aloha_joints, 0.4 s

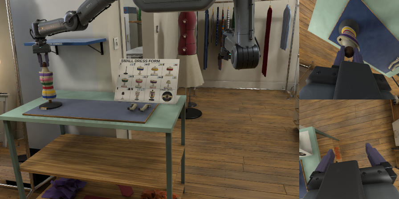R joints -17 6 -10 121 13 -74 -2, 428 -220 1048, 50 0 -87, 0 -100 0, 94. L joints 16 51 69 35 -33 -89 -16, 221 856 1080, 0 -2 -100, 46 -89 1, 27. Torso joints 663. Base. Camera -1108 -213 1327, 91 28 -30, 28 -96 -4
[0.285, 0.898, 1.210, 0.618, -0.584, -1.561, -0.287, 0.28, -0.290, 0.097, -0.177, 2.116, 0.234, -1.294, -0.035, 1.00, 0.663, 0.000, 0.000, 0.000]

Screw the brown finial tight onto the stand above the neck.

[0.294, 1.029, 1.095, 0.400, -0.844, -1.416, -0.888, 0.00, -0.289, 0.098, -0.178, 2.116, 0.235, -1.295, -0.035, 1.00, 0.662, 0.000, 0.000, 0.000]
